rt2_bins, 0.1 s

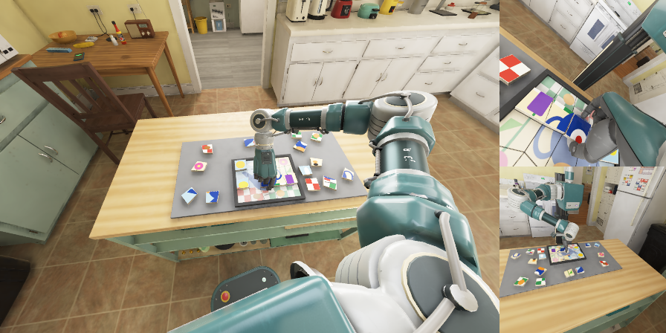R 406 -195 37, 2 3 -100, -97 24 -2, 31, tips 15 16 125, 15 79 125, 7 45 63, -10 43 56, -22 42 51. Base. Camera 122 -28 573, 55 -19 -81, -33 -94 0

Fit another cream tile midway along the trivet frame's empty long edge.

0 125 120 132 126 129 139 162 128 127 128 128 128 128 128 128 131 128 127 130 128 127 130 128 128 128
